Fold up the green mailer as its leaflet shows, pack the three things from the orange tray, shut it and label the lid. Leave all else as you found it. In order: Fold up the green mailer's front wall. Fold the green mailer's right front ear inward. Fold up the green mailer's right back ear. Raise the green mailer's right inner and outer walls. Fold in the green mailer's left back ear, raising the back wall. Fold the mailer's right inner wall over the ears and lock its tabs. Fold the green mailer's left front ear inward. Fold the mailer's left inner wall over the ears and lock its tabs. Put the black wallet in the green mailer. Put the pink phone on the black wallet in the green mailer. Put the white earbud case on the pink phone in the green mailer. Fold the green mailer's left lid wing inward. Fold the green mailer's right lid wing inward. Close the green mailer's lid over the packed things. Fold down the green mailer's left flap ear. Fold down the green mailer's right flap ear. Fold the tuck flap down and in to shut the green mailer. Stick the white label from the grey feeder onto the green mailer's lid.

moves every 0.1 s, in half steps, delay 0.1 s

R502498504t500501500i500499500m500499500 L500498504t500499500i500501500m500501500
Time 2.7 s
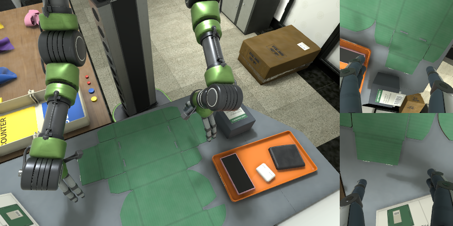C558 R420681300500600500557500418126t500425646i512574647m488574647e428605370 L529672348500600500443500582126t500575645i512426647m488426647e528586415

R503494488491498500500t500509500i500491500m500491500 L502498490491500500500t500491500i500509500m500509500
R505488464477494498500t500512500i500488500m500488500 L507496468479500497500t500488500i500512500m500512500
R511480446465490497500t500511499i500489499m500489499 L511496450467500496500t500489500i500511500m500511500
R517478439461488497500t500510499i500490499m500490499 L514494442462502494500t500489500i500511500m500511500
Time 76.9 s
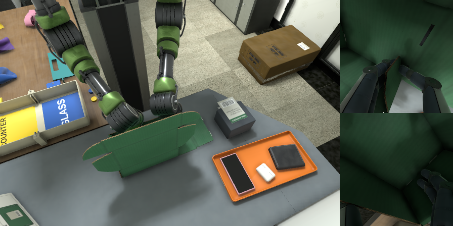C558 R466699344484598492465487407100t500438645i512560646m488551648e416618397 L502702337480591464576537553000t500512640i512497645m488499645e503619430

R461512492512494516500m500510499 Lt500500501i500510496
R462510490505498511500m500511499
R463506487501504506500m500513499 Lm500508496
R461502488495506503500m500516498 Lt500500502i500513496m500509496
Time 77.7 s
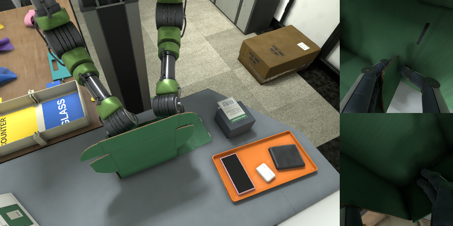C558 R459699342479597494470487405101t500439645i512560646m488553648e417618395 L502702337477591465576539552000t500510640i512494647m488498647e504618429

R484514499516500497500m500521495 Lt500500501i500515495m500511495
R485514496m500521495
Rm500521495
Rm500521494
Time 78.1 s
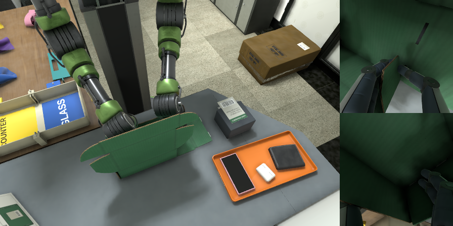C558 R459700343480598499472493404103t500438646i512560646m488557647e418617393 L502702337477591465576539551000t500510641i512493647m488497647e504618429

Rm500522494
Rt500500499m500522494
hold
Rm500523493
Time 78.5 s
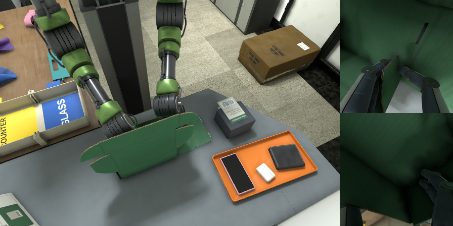C558 R459700343480598499472493404104t500438645i512560646m488557647e418617392 L502702337477591465576539551000t500510641i512493647m488497647e504618429

hold
R498506496498508496500t500501500m500524493
R511500499491512495500
R521482498477514489500
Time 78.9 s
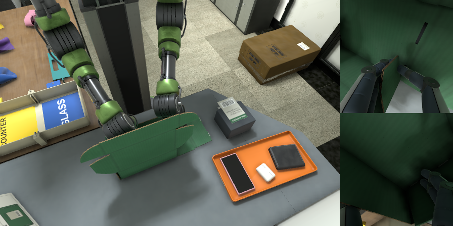C558 R460701343481598498470492405106t500439645i512560646m488564646e417617394 L502702337477591465576539551000t500510641i512493647m488497647e504618429

R524456495463510483500
R513434496457498474500m500513495
R496422500458482469500m500507497
R476436496466484472500m500501499
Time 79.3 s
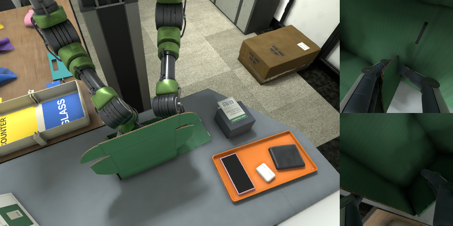C558 R462692342494597477469476408113t500439645i512560646m488577642e408621406 L502702337477591465576539552000t500510641i512493647m488498647e504618429

R463462487473494482500m500496501
R470490484487504491500t500499500m500489503
R485504487496506495500m500486504
R500512496504508498500m500488503
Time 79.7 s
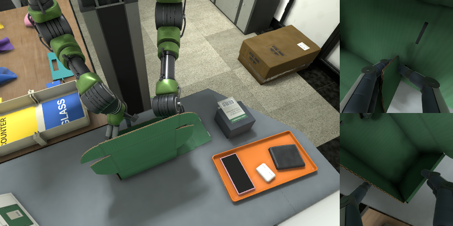C558 R457687340503594466468469411109t500438645i512560646m488568645e402622414 L502702337477591465576539552000t500510641i512494647m488498647e504618429

R507516501507510497500m500493502
R511518504510512497500 L504526509
R510522506512512497500t500501500m500495501 L504520509
R510522506510510497500m500492502 L504516509
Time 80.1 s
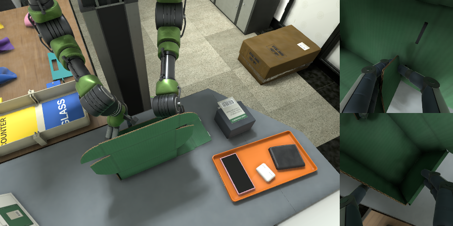C558 R458689341502595469462473412110t500438645i512560646m488569644e403622413 L502702337477591465576539552000t500510641i512494647m488498647e504618429

Rt500501501m500488504 L503510507
Rm500484505 L505506506
Rm500480506 L504502505t500498500i500515494m500512495
Rm500477507 L504500503
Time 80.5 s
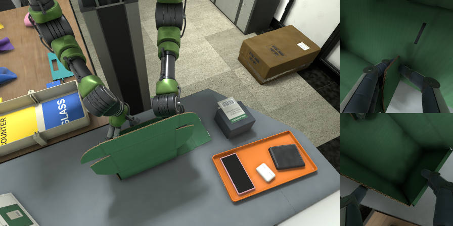C558 R459689341501595470460473413112t500438646i512560646m488573642e403622413 L502701337478591466577538552000t500512642i512497647m488498647e504619429

Ri500499500m500480507 Li500510496
Rt500504501i500496501m500484506
Rt500509501i500492501m500483505
Rt500514501i500489501m500479505
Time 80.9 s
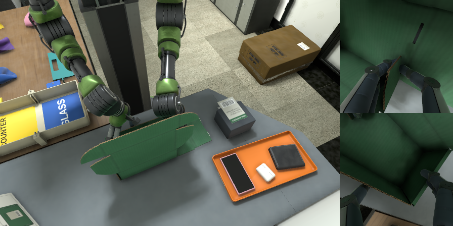C558 R459689341501595469459472413107t500441646i512557647m488572643e403622413 L502701338478592466577537552000t500513642i512499647m488498647e504619429

hold
Rt500508500i500496500m500479504 Lt500495498i500508496
Rt500504500m500480504
R492516502506492495500t500501500i500503500m500482504 Lt500497499i500505498m500507497
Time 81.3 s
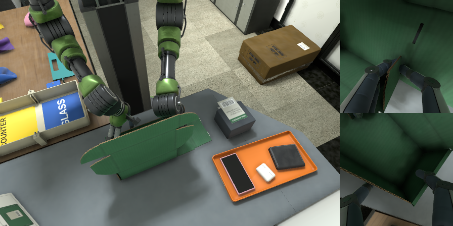C558 R459689341501595469460472413098t500446646i512549647m488572643e403622413 L502701338478592466577537552000t500513642i512499647m488498647e504619429

R482518504499470494500t500499500m500483505 Lt500499500i500501500m500501500
R471520509492448493500i500503499m500483504 L501498502496500502500t500501500i500499500m500499500
R463522511489434490500t500495499i500507499m500487504 L505486506492506506500t500503501i500497500m500498500
R461522508488428488500t500493499i500509499 L508476512486510511500t500504500i500497499m500497499
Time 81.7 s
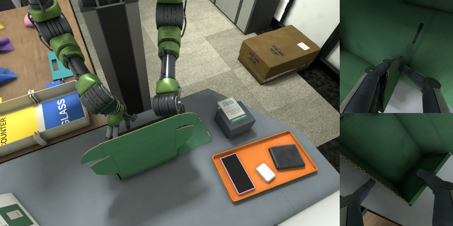C558 R456690342510593463480466408101t500444646i512553647m488570643e400622418 L503701338477591465577539551001t500514642i512497648m488496648e504619431

R464520504492432488500m500485505 L510470511485512514500t500507501i500492499m500492499
R475516503497454490500m500483506 L507478510t500520502i500478500m500478499
Ri500501500m500480506 L504488505494504505500t500527503i500471500m500472500
Rm500478506 Lt500525502i500473500m500473500
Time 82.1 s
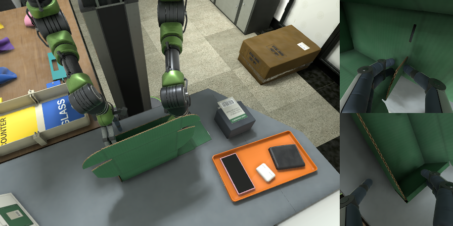C558 R452691342526589462505460409110t500439645i512560646m488571644e398622422 L504696339470587460577547544037t500533645i512478647m488478647e505620437

R497512504507498501500m500476505
Rm500475505 Lt500505500m500492499
Rm500473505 L498502501t500503500
R500500500500500500500m500471505 L500500500t500504500i500499500
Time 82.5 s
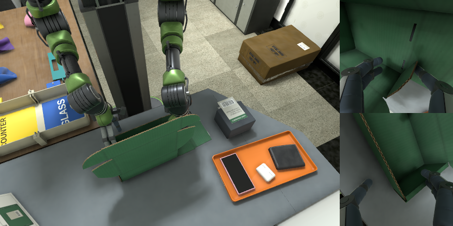C558 R452691342526589462506459409109t500439645i512560647m488570644e398621422 L504696339469586460577547544065t500544646i512462647m488462647e505620438

Rm500470505
R499502503m500470504
Rm500473503 Lt500504500
Rm500474502 Lt500504500
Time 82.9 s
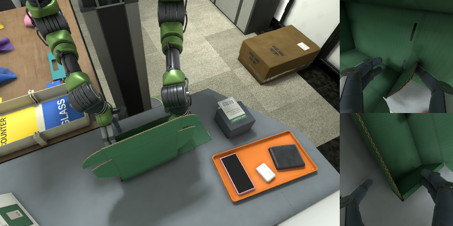C558 R452690341527588460506457410106t500439645i512560647m488562647e397621423 L504696339469587460577547544067t500546646i512462647m488462646e505620438

Rm500474502 L500500504t500504500
R492516515506490499500 L502496508496502502500t500504500
R484526521508478498500 L504492513494504505500
R473530518504458494500m500474501 L504482513486506513500
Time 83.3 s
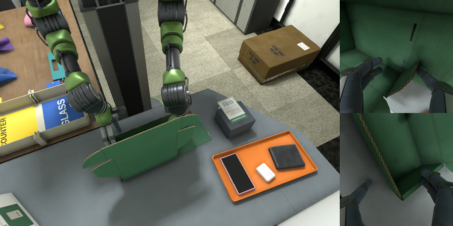C558 R451690342529587461510456411106t500439645i512560647m488564646e397621423 L504695340468586459577548542069t500549646i512462647m488462646e505621439

R468528511500444491500m500471502 L505472511481508520500
R472524507501454493500m500468503 L506464508477510527500t500497500
R483520506505472496500m500466503 L506464504477510527500t500494500
R493518508m500465503 L503472501483508519500t500493500
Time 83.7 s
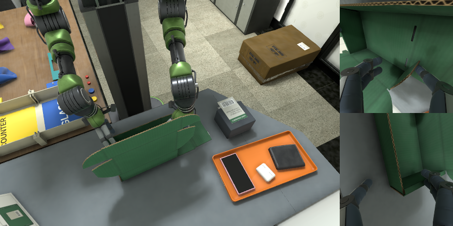C558 R447692342543584466529451418108t500439645i512560647m488567645e397621425 L505690341455575452571563532068t500547646i512462647m488462646e506621446

Rm500464502 L499482498490506511500
Rm500462502 L495490498495504504500t500497500
Rm500461502 L494492496496504502500
R498516510m500460502 L492492497
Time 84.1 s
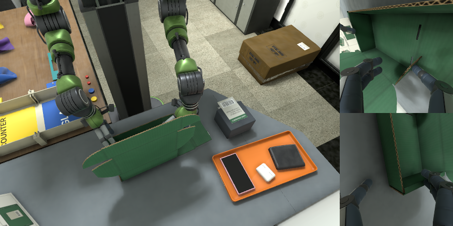C558 R447692342544583466530451418108t500439645i512560647m488566645e397621425 L504688341450571450569567527064t500543646i512462647m488462646e506622448

Rm500459501 L492492497496502502500
Rm500458501 L483490493496504502500
Rm500458501 L472488487495506503500
Rm500457501 L457490474
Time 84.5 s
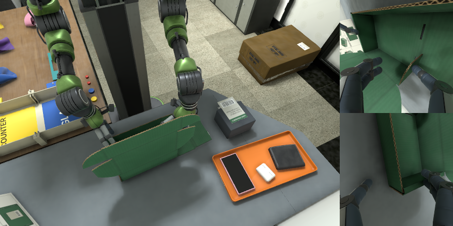C558 R447692342544583466530451418107t500439645i512560647m488566645e397621425 L502686339448569450569569524063t500543646i512462647m488462646e505622447

Rm500456501 L444496463499502498500t500499500
Rm500455500 L447500450
Rm500454500 L457502443502500495500
L472502447t500498500
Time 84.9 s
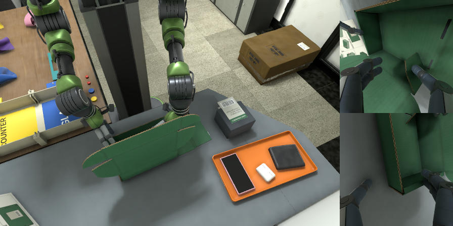C558 R447692341544583466530450419107t500439645i512560647m488565645e397621425 L493686332449570450570568523063t500543646i512462647m488462646e505621441

Rm500453500 L485502456
L494502474
Rm500453499 L498500487
hold
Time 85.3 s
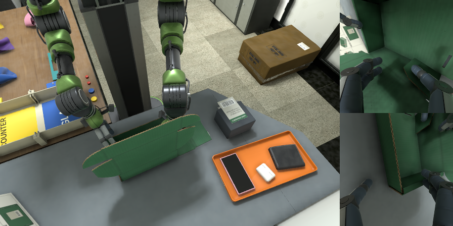C558 R447692341544583465530450419107t500439645i512560647m488564646e397621425 L491686326449570450570567523062t500541646i512462647m488462646e505620435

Rm500453499
hold
L500500504
L504498527
L510496553499500503500
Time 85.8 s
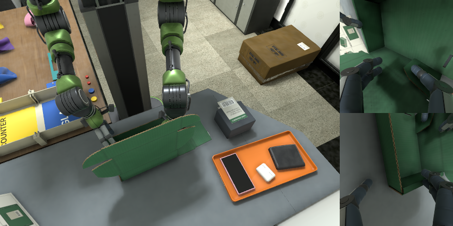C558 R447692341544583465530450419107t500439645i512560647m488564645e397621425 L492686327449570450570567523062t500541646i512462647m488462646e505620435

L528494571498500505500
L546494573499500507500t500501500
L568494558505500511500
L582496545514498515500
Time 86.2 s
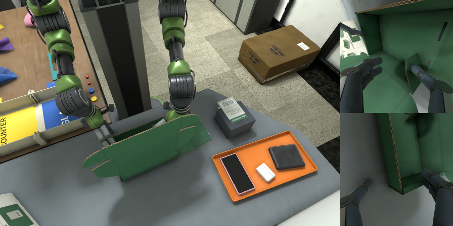C558 R447692341544583465530450419107t500439645i512560647m488564646e397621425 L498685338447569450568570524062t500541646i512462647m488462646e505621446

L576500561519492515500t500499500
L561504593519486511500t500498500
L544506623514482506500
L534506635513478505500
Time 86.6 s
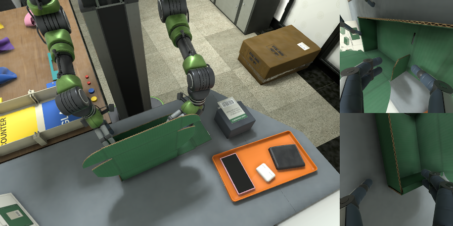C558 R447691341544583465530450419106t500439645i512560647m488563646e397621426 L510686352445569454560572535061t500540646i512462647m488462646e505622453

L509506629513468505500t500499500
L482506613513460505500
L473504577511466504500
L481502543
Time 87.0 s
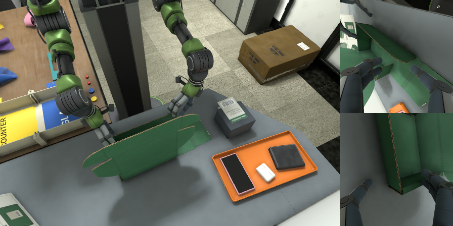C558 R447691341544583465530450419106t500439645i512560647m488563646e397621425 L510687372453571448550570551060t500539646i512462647m488462646e498620471

hold
hold
L499500498
hold
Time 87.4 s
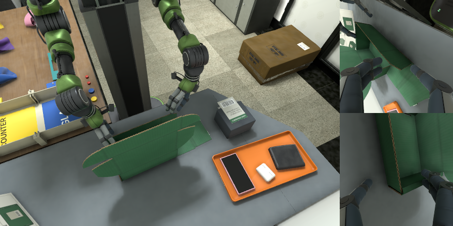C558 R447691341544583465530450419106t500439645i512560647m488563646e397621425 L509687374454572448548570553060t500539646i512462647m488462646e497619473

hold
hold
L498498501
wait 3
Rm500455500 L469502486500496500500
L446502466
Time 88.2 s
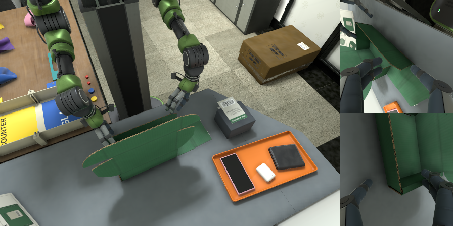C558 R447691341544583465530450419106t500439645i512560647m488563646e397621425 L509687374454572448548570553060t500539646i512462647m488462646e498619473

L452500441503512496500
L476496423505532496500
L481494411501546493500
L464494413497550493500
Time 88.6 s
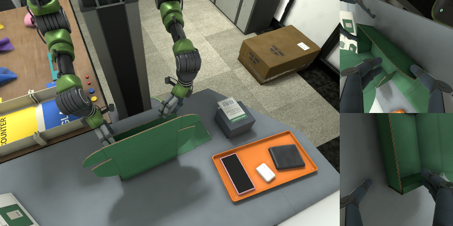C558 R447691342544583465530450419106t500439645i512560647m488563646e397621425 L502687364451573453554568550061t500540646i512462647m488462646e503621462

L433496430492548493500
L409498455490546494500t500498500
L406500490488538494500
L414502515489530496500t500497500
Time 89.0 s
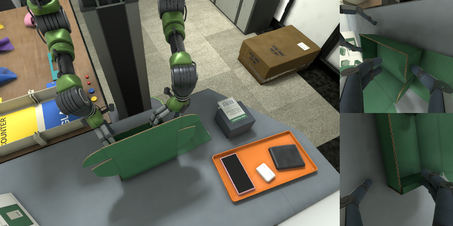C558 R447691342544583465530450419106t500439645i512560647m488563646e397621426 L491686353442574466568567529062t500541646i512462647m488462646e505622452

L439502525493520499500
L460502524
L483502515498506501500
L493502508t500498500
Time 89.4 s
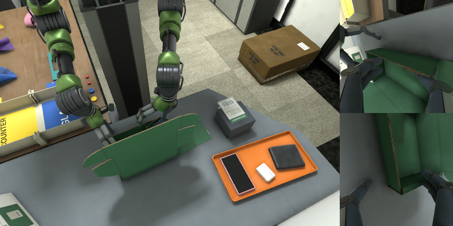C558 R447691342544583465530450419106t500439645i512560647m488562646e397621426 L481686356440574469572567519060t500539646i512462647m488462646e505622456

hold
hold
hold
Rm500456499 L501500497503498501500
L519498484504494503500
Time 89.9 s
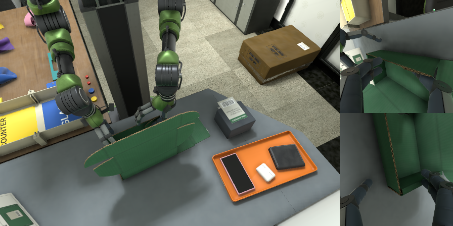C558 R447691342544583465530450419106t500439645i512560647m488562646e397621426 L480686357439573470572567517060t500539646i512462647m488462646e505622456

L541496469505488506500t500498499
L567494463506478508500
L584494471507470510500
L594496492508460512500t500501500
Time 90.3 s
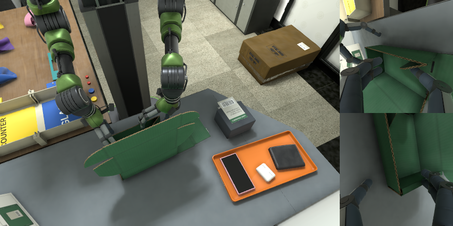C558 R447691342544583465530450419106t500439645i512560647m488562646e397621426 L488686352439572467568569525058t500537645i512462647m488462646e505622451

L594498515507450514500t500502501
L576502534503436510500
L554506547501426506500
L538508555501420502500
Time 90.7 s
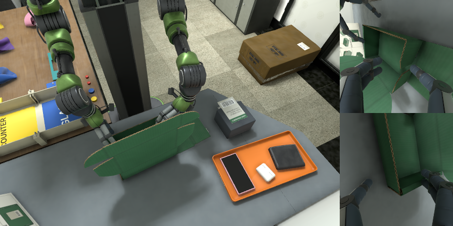C558 R447691342544583465530449419105t500439645i512560647m488562646e397621426 L503686354447569451552572546060t500539646i512462647m488462646e503622458

L531508556500418500500
L523510558500422500500
L514512557500426500500
R493522508 L506516557500430500500
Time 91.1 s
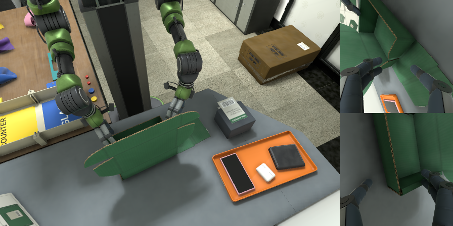C558 R447691342544583465530450419105t500439645i512560647m488562646e397621426 L508687364474569433525572565060t500539646i512462647m488462646e500619474

R487522506 L505520551500432500500
R485522505 L508536534497442499500
R484522503 L511550513496452500500
R483522502m500457500 L509544500497470499500
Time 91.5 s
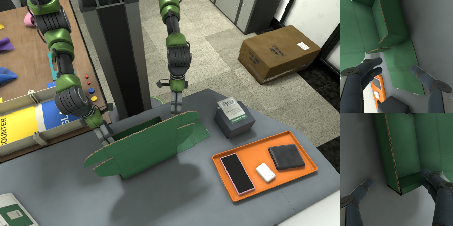C558 R446691341544583465531449419105t500439645i512560647m488562646e397621426 L510691372501569427499573569060t500539646i512462647m488462646e502617482

R483522502
R486522502 L501508497
hold
hold
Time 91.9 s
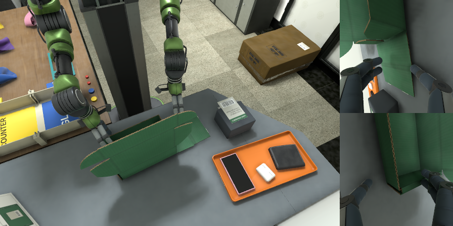C558 R445691341544583465531449420105t500439645i512560647m488561646e397621426 L512696371508568427493573567060t500539646i512462647m488462646e503617481

hold
hold
hold
hold
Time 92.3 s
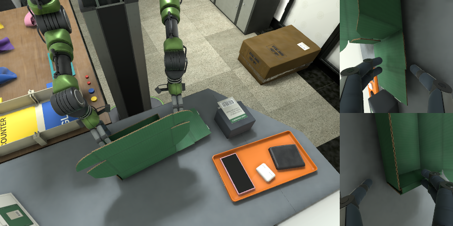C558 R444691341544583465531450419105t500439645i512560647m488561646e397621426 L511696371508568427493573568060t500539646i512462647m488462646e503618481

Lt500501499
hold
L501502497t500501500
hold
Rm500458500
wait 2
L508500480
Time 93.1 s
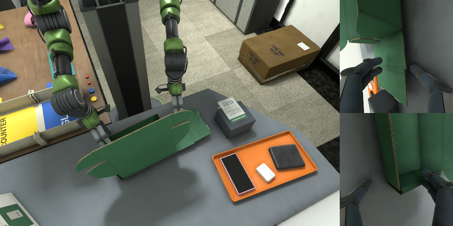C558 R444691341544583465531450419105t500439645i512560647m488561646e397621426 L512696371508568427493573568059t500539645i512462647m488462646e503618481

L517500463500498500500
L526500448
L528498447500496500500
L527488460
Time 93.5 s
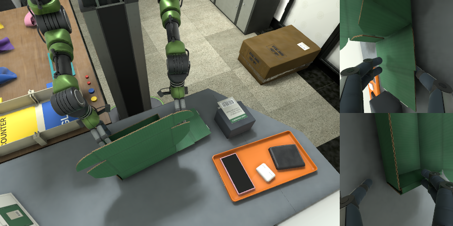C558 R444691341544583465531450419105t500439645i512560647m488561646e397621426 L515696364509568427492573567060t500539645i512462647m488462646e502619475

L525478479
R503524510 L517478494
R506526513 L511486499
R511528514 L518490505503502501500
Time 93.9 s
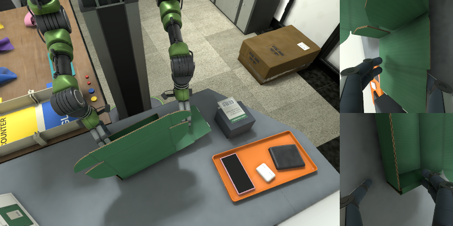C558 R444691341544583464530449419105t500439645i512560647m488561646e397621426 L519693362509568427491573567061t500540646i512462647m488462646e501620473

R513530514 L529486506504504500500
R513532514 L532468502505506502500
R511534514 L527448496506506499500
L508430485506508499500t500499500
